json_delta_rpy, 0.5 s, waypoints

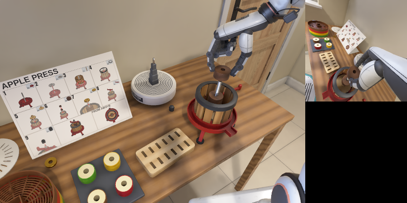R 521 -13 293, -15 9 -98, 51 86 0, 29, tips 21 32 176, 21 100 178, 9 64 89, -14 60 80, -31 59 73. Base. Camera -38 317 711, 72 -11 -69, -15 -99 0

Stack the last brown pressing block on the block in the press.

{"arm": {"position": {"x": 0.1, "y": -1.4, "z": -34.6}, "grip": 0.10, "thumb": {"thumb_x": 1.3, "thumb_y": 18.5, "thumb_z": -3.9}, "index": {"index_x": 2.2, "index_y": -17.8, "index_z": -3.9}, "middle": {"middle_x": 0.0, "middle_y": 0.1, "middle_z": 0.0}, "ring": {"ring_x": -0.2, "ring_y": 0.4, "ring_z": -0.4}, "little": {"little_x": 0.6, "little_y": -0.1, "little_z": 0.1}}}
